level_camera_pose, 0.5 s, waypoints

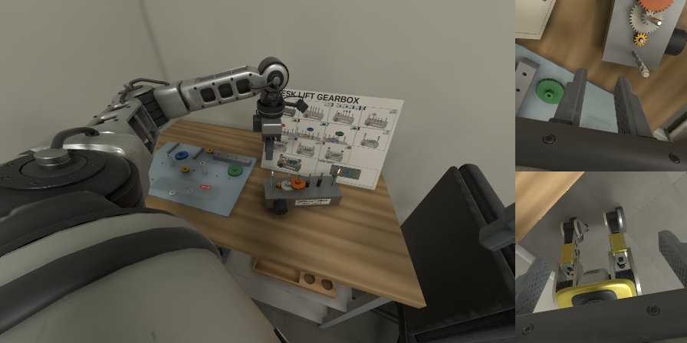R 254 143 30, 0 100 0, 71 0 -71, 110. L 33 310 418, 0 100 0, 2 0 -100, 29. Base. Head 45 43. Camera 467, 0 68 73, 100 0 0
R564536258500600500571500429110 L508577355500600500502500400029 B500500500 E500500

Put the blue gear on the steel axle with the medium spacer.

R564536257 L465582375500600500492500400029 E499500
